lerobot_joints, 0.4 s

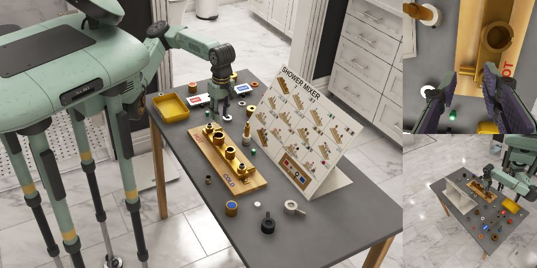R joints -33 101 68 131 67 98 1, 501 -190 122, 0 -1 -100, -98 21 0, 35. Torso joints 619. Base. Camera -396 -980 1022, 55 54 -64, 70 -71 0
{"j1.pos": -33.3, "j2.pos": 101.4, "j3.pos": 68.4, "j4.pos": 130.6, "j5.pos": 67.3, "j6.pos": 98.0, "j7.pos": 1.1, "grip.pos": 29, "t1.pos": 618.9, "forward.pos": 0.0, "left.pos": 0.0, "turn_left.pos": 0.0}

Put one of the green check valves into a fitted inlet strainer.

{"j1.pos": -51.5, "j2.pos": 102.5, "j3.pos": 69.4, "j4.pos": 130.0, "j5.pos": 67.5, "j6.pos": 97.1, "j7.pos": 4.8, "grip.pos": 32, "t1.pos": 619.0, "forward.pos": 0.0, "left.pos": 0.0, "turn_left.pos": 0.0}
